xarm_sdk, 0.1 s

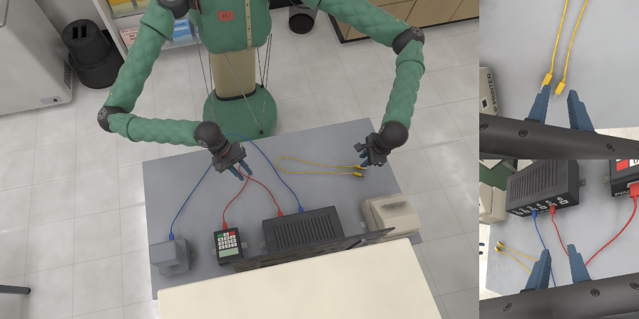R 830 -100 1032, 45 46 -76, 22 -89 -41, 27. L 837 354 953, -4 -15 -99, -97 25 0, 28. Base. Camera 1260 -152 2096, -42 4 -91, 19 98 -5
right.set_servo_cartesian([829.9, -100.5, 1032.3, -152.0, -30.2, -1.3])
right.set_gripper_position(208)
left.set_servo_cartesian([836.7, 354.3, 953.1, 179.7, -8.9, -104.6])
left.set_gripper_position(216)
base.move(0.0, 0.0, 0.0)

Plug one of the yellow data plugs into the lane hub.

right.set_servo_cartesian([809.5, -78.5, 1053.6, -146.5, -26.7, -0.4])
left.set_servo_cartesian([840.0, 376.5, 940.2, 180.2, -4.0, -111.6])
